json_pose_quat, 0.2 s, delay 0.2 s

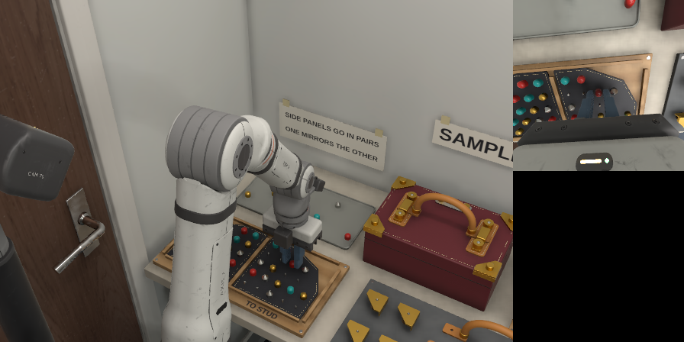R 439 33 839, -1 0 -100, -4 -100 0, 18. Camera -344 -394 1849, 64 41 -65, 50 -86 -5
{"arm": {"position": [0.439, 0.033, 0.839], "rotation": [0.001, -1.000, 0.020, 0.003], "gripper": 0.018}}

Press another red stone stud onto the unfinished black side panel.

{"arm": {"position": [0.439, 0.033, 0.842], "gripper": 0.000}}
